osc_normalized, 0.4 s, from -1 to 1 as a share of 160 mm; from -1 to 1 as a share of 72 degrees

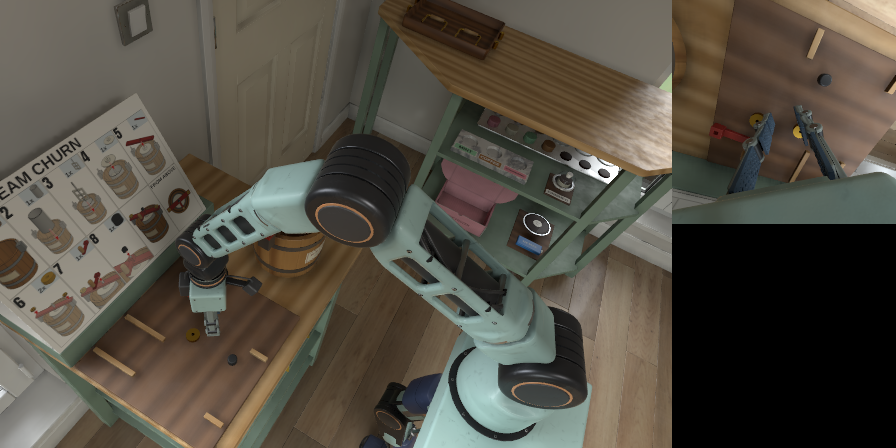R 544 68 850, 0 0 -100, -60 80 0, 38. Base. Camera 239 382 1749, 19 -59 -78, -86 -48 16

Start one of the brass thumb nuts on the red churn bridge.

[0.012, -0.021, -0.113, 0.000, 0.002, 0.000, 0.46, 0.000, 0.000, 0.000]
